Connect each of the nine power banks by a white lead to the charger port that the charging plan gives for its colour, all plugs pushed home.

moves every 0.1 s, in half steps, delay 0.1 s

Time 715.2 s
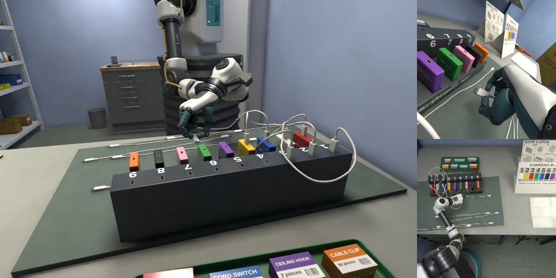C523 R486563403487595471419473448004t518533607i519559608m507545563r490543556l478542551e465541494

R451496501500508500500 B501501519
R450496505500510502500 B501501521
R448496505500510502500 B500501522
R446498504500510500500 B500501522
R444496504500510500500 B500501523
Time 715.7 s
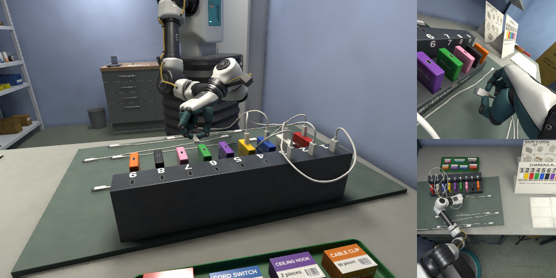C523 R485564403487595471419473448004t518533607i519559608m507545563r490543556l478542551e460541490

R442496503500510500500 B500501524
R442496503500512500500 B500501524
R442496503500512500500 B500501524
R442496503500510500500 B500501523
R442498503500510500500 B501500523
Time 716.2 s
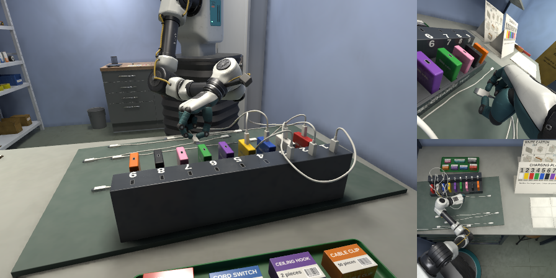C523 R485564403487595470419473448004t518533607i519559608m507545563r490543556l478542551e452537484

R444496504500510500500 B501500523
R447498502500510502500 B500501523
R449496503500510502500 B500501522
R450496505500510500500 B500501520
R453496503500510500500 B500501519
